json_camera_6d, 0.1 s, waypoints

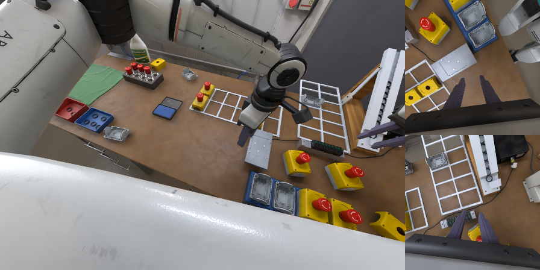R 582 18 469, 11 31 94, 66 69 -30, 37. L 151 11 471, 0 54 84, -70 60 -39, 44. Base. Head 13 57. Camera 544, 0 -54 -84
{"right": {"position": [0.582, 0.018, 0.469], "rotation": [0.742, -0.657, 0.135, 0.662, 0.685, -0.304], "gripper": 0.037}, "left": {"position": [0.151, 0.011, 0.471], "rotation": [0.715, 0.589, -0.376, -0.699, 0.602, -0.385], "gripper": 0.044}, "base": [0.000, 0.000, 0.000], "head": [0.218, 1.000]}

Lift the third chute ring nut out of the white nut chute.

{"right": {"position": [0.636, 0.008, 0.480], "rotation": [0.589, -0.801, 0.109, 0.795, 0.549, -0.258], "gripper": 0.037}, "left": {"position": [0.151, 0.011, 0.472], "rotation": [0.724, 0.581, -0.371, -0.690, 0.605, -0.398], "gripper": 0.044}, "base": [0.000, 0.000, 0.000], "head": [0.210, 0.990]}
